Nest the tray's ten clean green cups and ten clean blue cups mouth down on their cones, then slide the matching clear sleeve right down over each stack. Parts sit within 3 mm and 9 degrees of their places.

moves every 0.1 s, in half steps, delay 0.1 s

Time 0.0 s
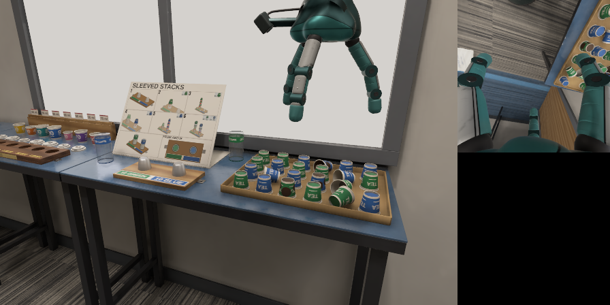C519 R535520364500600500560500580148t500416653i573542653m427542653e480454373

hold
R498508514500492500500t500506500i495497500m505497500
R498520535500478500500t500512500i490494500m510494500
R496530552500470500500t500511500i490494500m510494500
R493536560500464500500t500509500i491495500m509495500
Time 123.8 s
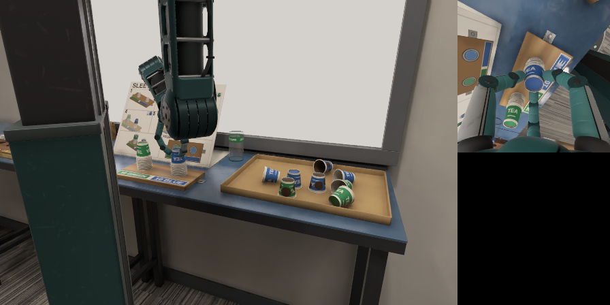C519 R461569458500600503455503411036t500474652i523513652m478513652e481528383

hold
R500484500
R502462499t500498500m498501500
R514454497499510503500t500493500i506503500m494504500
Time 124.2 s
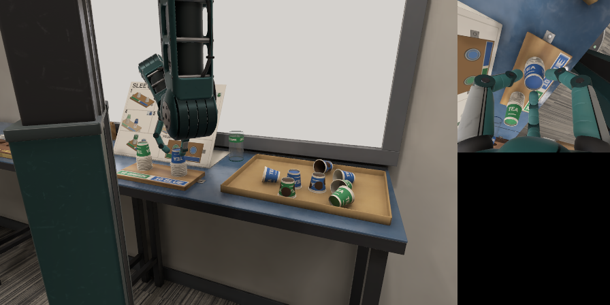C519 R461566458500600503455503411045t500469652i527516652m473515652e481528384

R532462492500522504500t500492500i506504500m493504500
R545478490499532507500
R553492488500536509500
R554500487500538509500
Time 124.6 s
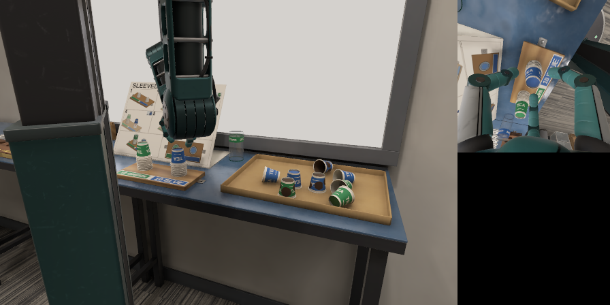C519 R468559456496600503440500420060t500461652i533519652m467519652e481528384

R554504487501538506500
R554506487501538506500
R556506486504536507500
R556506486504536507500
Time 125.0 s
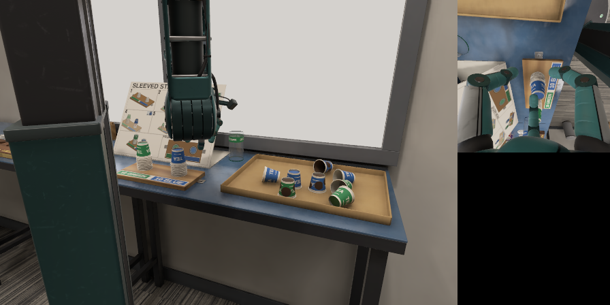C519 R480560454491599506420496440061t500461652i533519652m466519652e482527380

R555508485503538505500
R556508482503538505500
R556506482505536504500
R556506482505536504500
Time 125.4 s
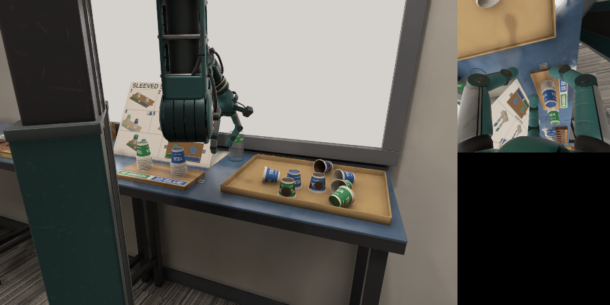C519 R492562450488599512407493465061t500461652i533519652m466519652e481527376

R555506480505538504500
R556508478506538503500
R556508478506538503500
R555506476505538502500
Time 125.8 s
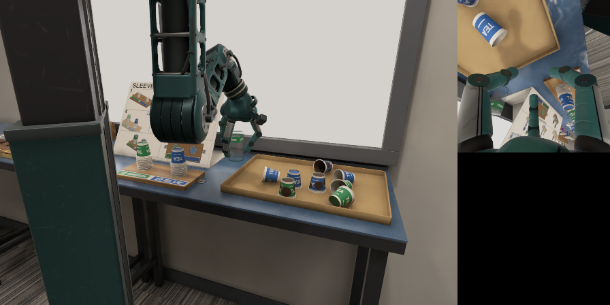C519 R504563446488597520401490492061t500461652i533519652m466519652e479527373

R555506476505536502500
R554506474505536502500
R553506472505538502500
R552508470507538501500
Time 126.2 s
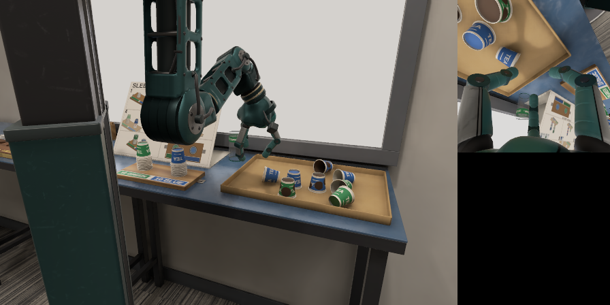C519 R516564441492596527403487519061t500461652i533519652m466519652e476527372

R552508470507538501500
R551506469507538501500
R550506470506536499500
R549508468506536499500
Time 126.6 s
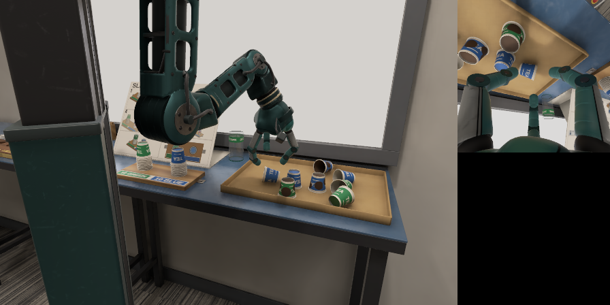C519 R528566434500594534412484545061t500461652i533519652m466519652e473527373

R549508468508538498500
R549506468508538498500
R547506469508538498500
R547506469507538496500
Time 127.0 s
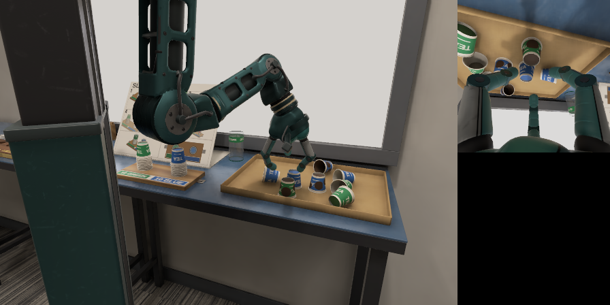C519 R539567427510592538428480567061t500461652i533519652m466519652e472527375

R546508467505536497500
R546508467507536496500
R546508467506538495500
R543508466506538495500
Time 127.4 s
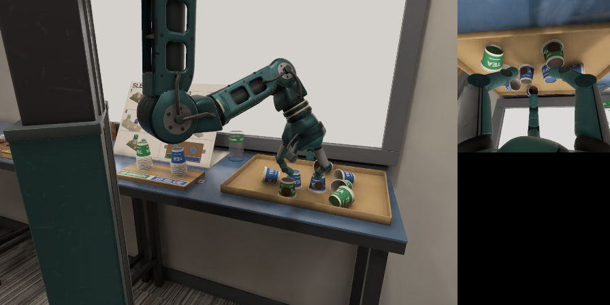C519 R549569420523589539449477583061t500461652i533519652m466519652e472527377

R543508466506538495500
R542508469506538495500
R543510471506538495500
R540510472505532493500
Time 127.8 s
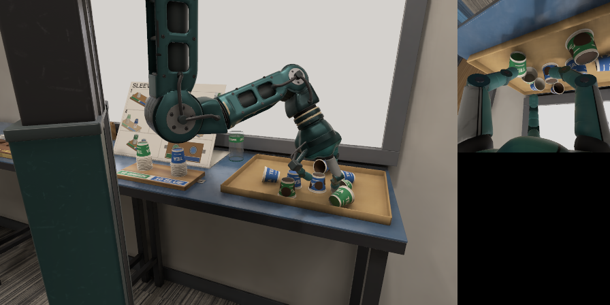C519 R559571413537586535473474593061t500461652i533519652m466519652e474527380

R535510480503526494500
R521506489501516497500
hold
hold
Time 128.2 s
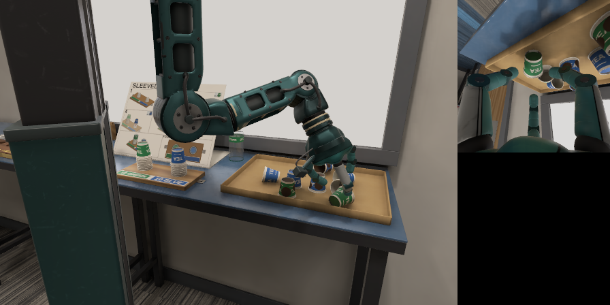C519 R566573409545584530487473595061t500461652i533519652m466519652e478527382

R513516502500504500500
R524530508500508500500
R525534509
R519530510500502500500t500502500i499499500m502499500
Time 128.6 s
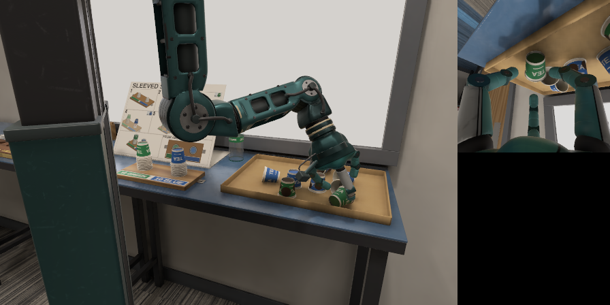C519 R569577410546584528491473596061t500461652i533519652m466519652e480528383

R515524508i496498499m503498500
R510518506i498499500m501499500
R506510503t500504500i496498500m504498500
Ri497498500
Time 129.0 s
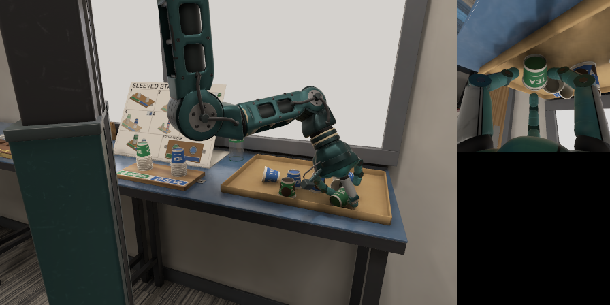C519 R572582412546584528491473596056t500463652i531518652m468518652e484528384

R501502502t500504500i496498500m503498500
R501502502t500504500i496498500m503498500
R506496499494490510500t500499500i501500500m501500500
R512490496487482518500t500502499i496498499m503498499
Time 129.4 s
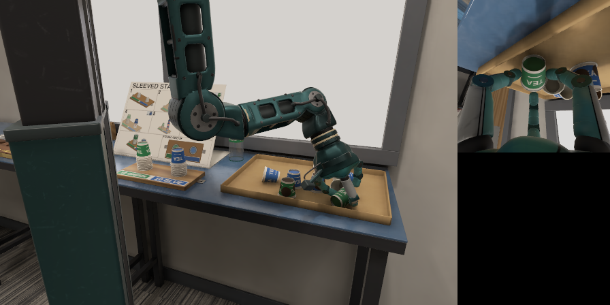C519 R572582412545585528491473596049t500467652i528516652m472516652e484527385

R517490498484478522500t500505498i493496497m505497498
R517492498483476523500t500505499i493496498
R517490498481476524500t500505499m504498499
R517490498480478522500t500505499
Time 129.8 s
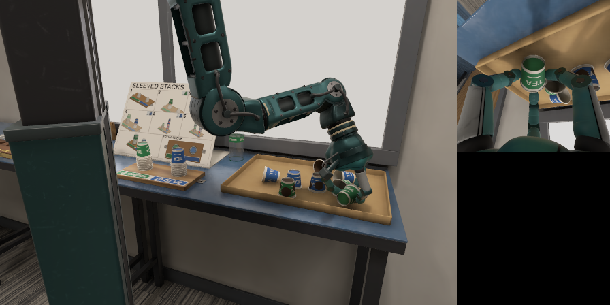C519 R575580411526594523478482596044t500467652i526515651m476514650e494526389

R518490500481478519500t500506499m502499500
R518492500480478517500i495497499
R517494498478478518500
R517494498477476517500
